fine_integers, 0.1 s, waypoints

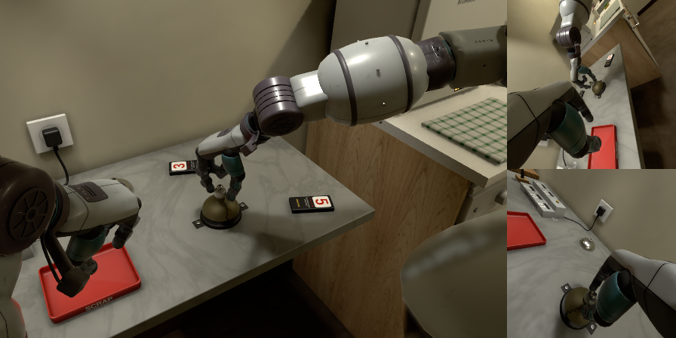R 743 -311 75, 0 1 -100, 99 15 0, 17, tips 22 32 153, 23 84 155, 9 54 93. L 671 6 188, 32 -1 -95, -15 99 -6, 19, tips 21 -31 153, 22 -85 155, 9 -54 93. Camera 243 200 640, 51 -64 -58, -77 -64 2
74284,-31068,7503,-20379,-23787,-74,1720,2159,3167,15316,2264,8410,15453,882,5444,9262,67097,647,18763,-2333,28117,-535,1855,2100,-3089,15321,2248,-8521,15474,863,-5447,9287

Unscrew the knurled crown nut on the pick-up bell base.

74282,-31048,7503,-27212,-15746,-67,1797,2140,3151,15317,2239,8388,15445,878,5496,9216,67174,667,18769,-2357,28135,-611,1790,2114,-3099,15323,2214,-8496,15515,849,-5466,9295
